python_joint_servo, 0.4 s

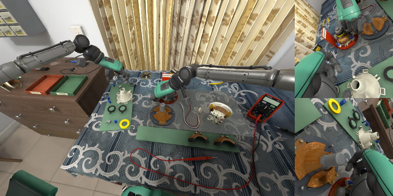R joints 105 15 -110 80 110 -39 -53, 543 89 45, 29 -4 -95, -22 97 -11, 22, tips 17 21 106, 17 73 107, 6 44 74, -10 41 65, -22 40 58. L joints 94 70 -84 86 118 -66 -58, 546 322 121, 0 0 -100, -40 92 0, 24, tips 17 -20 107, 17 -74 108, 6 -43 74, -10 -40 66, -21 -39 59. Torso joints 181. Base. Head 18 36. Camera 171 27 474, 63 25 -73, 30 -95 -6
right.servo_j([1.824, 0.257, -1.916, 1.397, 1.920, -0.685, -0.933])
right.gripper.move(0.022)
right.move_thumb(0.017, 0.021, 0.106)
right.move_index(0.017, 0.073, 0.107)
right.move_middle(0.006, 0.044, 0.074)
right.move_ring(-0.010, 0.041, 0.065)
right.move_little(-0.022, 0.040, 0.058)
left.servo_j([1.639, 1.226, -1.470, 1.506, 2.060, -1.147, -1.006])
left.gripper.move(0.024)
left.move_thumb(0.017, -0.020, 0.107)
left.move_index(0.017, -0.074, 0.108)
left.move_middle(0.006, -0.043, 0.074)
left.move_ring(-0.010, -0.040, 0.066)
left.move_little(-0.021, -0.039, 0.059)
torso.move(0.181)
base.move(0.000, 0.000, 0.000)
head.move(0.315, 0.627)

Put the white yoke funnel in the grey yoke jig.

right.servo_j([1.846, 0.266, -1.902, 1.411, 1.928, -0.708, -0.922])
right.move_index(0.016, 0.072, 0.107)
right.move_middle(0.006, 0.043, 0.074)
right.move_ring(-0.010, 0.040, 0.066)
right.move_little(-0.022, 0.040, 0.059)
left.move_thumb(0.017, -0.019, 0.107)
left.move_little(-0.022, -0.039, 0.059)
